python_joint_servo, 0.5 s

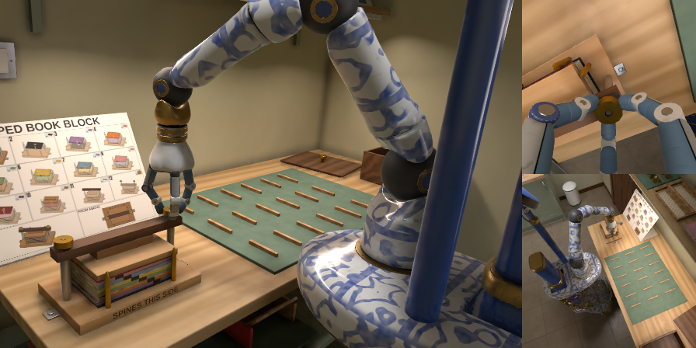R joints -59 31 -33 102 19 54 165, 442 258 141, 0 -1 -100, -84 -55 0, 25, tips 0 -21 146, 18 10 147, -18 9 147. Torso joints 523. Base. Camera -265 772 508, 64 -71 -31, -72 -69 8
arm.servo_j([-1.036, 0.534, -0.573, 1.774, 0.340, 0.936, 2.883])
arm.gripper.move(0.025)
arm.move_thumb(0.000, -0.021, 0.146)
arm.move_index(0.018, 0.010, 0.147)
arm.move_middle(-0.018, 0.009, 0.147)
torso.move(0.523)
base.move(0.000, 0.000, 0.000)

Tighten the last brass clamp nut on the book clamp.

arm.servo_j([-0.983, 0.520, -0.504, 1.774, 0.297, 0.928, 2.632])
arm.gripper.move(0.029)
arm.move_thumb(0.000, -0.024, 0.147)
arm.move_index(0.019, 0.011, 0.147)
arm.move_middle(-0.020, 0.010, 0.147)
